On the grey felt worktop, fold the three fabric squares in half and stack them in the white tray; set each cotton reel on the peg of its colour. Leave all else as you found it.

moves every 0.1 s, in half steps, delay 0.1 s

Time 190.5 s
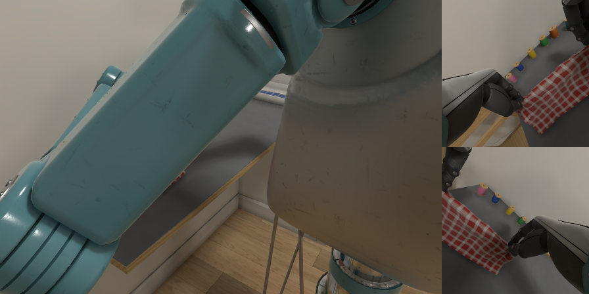C528 R473586425499600500416499555000t514547623i521554625m504543623e559535445 L446586386499600501583501445000t513460623i522454624m503453624e469544298

R500456500 L500456500
R500458500 L498458501
R500464500 L500464500
R500468500 L500468500
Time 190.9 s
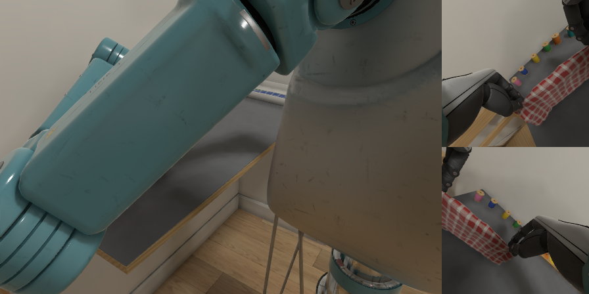C528 R473576425499600500416499555000t514547623i521554625m504543623e558531448 L446576386499600501584501445000t513460623i522454624m503453624e466542299

R498472501 L500472500
R500478500 L500478500e488488504
R500486500 L500486500
L500494500
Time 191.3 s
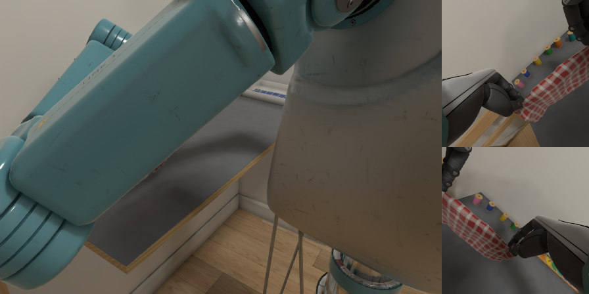C528 R473571425499600500416499555000t514547623i521554625m504543623e557529449 L446571386499600501583501445000t513460623i522454624m503453624e464540300

R500498500
hold
hold
hold
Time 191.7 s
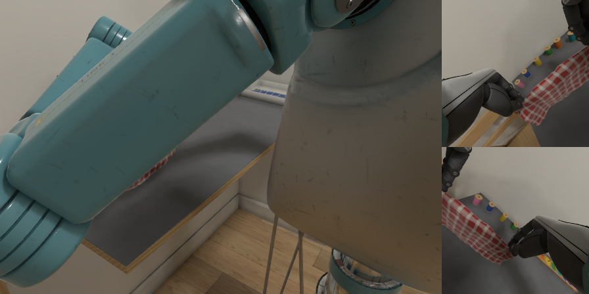C528 R473570425499600500416499555000t514547623i521554625m504543623e557529449 L446570386499600501583501445000t513460623i522454624m503453624e464539300

hold
hold
hold
hold
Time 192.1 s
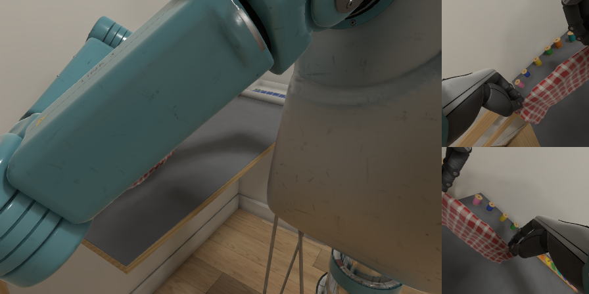C528 R472570425499600500416499555000t514547623i521554625m504543623e557529449 L446570386499600501583501445000t513460623i522454624m503453624e464539300

hold
hold
Re503518488
Re509544468
